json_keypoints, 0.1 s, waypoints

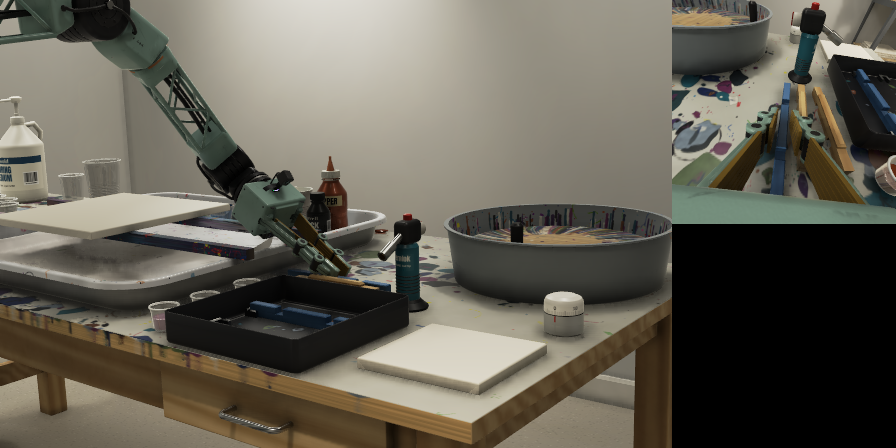R 1012 -236 819, -2 -84 -54, -100 2 0, 23. Base. Camera -361 -1372 1236, 76 62 -18, 63 -78 -4
{"arm": {"points": [1014.0, -135.3, 883.8, 1033.6, -236.4, 818.5, 990.6, -235.7, 818.7]}, "base": [0.0, 0.0, 0.000]}

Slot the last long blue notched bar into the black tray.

{"arm": {"points": [1013.3, -135.6, 885.1, 1021.6, -236.3, 819.6, 1001.6, -236.0, 819.6]}, "base": [0.0, -0.4, 0.000]}
